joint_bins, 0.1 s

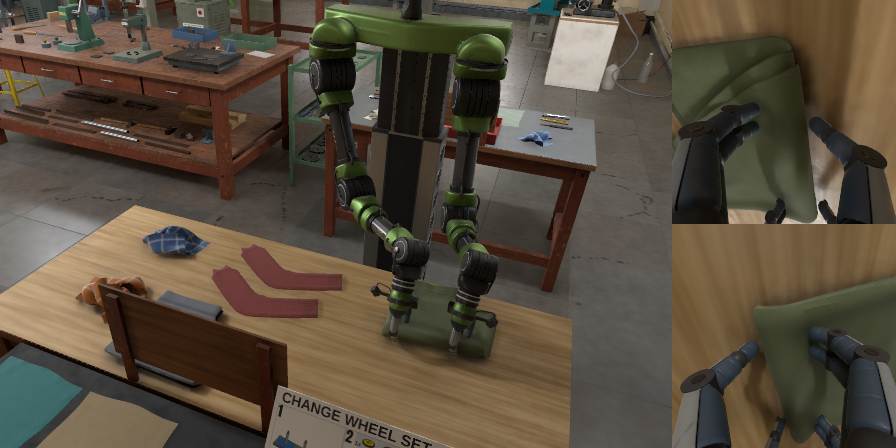R joints -44 30 67 -22 -75 -134, 518 174 833, -17 0 -99, -99 1 17, 54, tips 0 -36 145, 12 35 146, -12 35 146. L joints 18 5 103 15 -80 152, 504 339 832, -16 3 -99, 97 -19 -16, 55, tips 0 37 146, 12 -35 146, -12 -35 147. Torso joints 627. Base. Camera 1589 381 1832, -79 -30 -53, -37 93 3

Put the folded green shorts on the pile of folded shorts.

128 128 127 128 129 128 110 128 128 128 128 128 128 128 128 128 128 128 127 128 129 128 111 128 128 128 128 128 128 128 128 128 128 128 128 128
